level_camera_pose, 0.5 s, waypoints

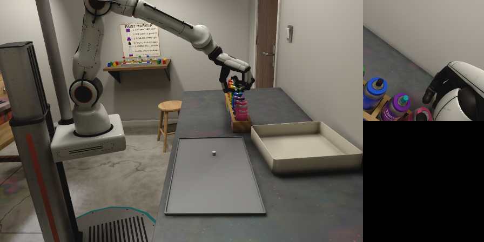R 227 356 1223, 9 100 0, 99 -9 -7, 10, tips 24 44 155, 25 89 156, 9 62 105, -14 57 94, -30 56 84. Base. Camera 517, -2 36 93, 100 6 0
R557589556509600500599491493010t500500500i500500500m500500500r500500500l500500500 B500500500

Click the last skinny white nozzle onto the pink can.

R538603515509600500599491494009t500500499
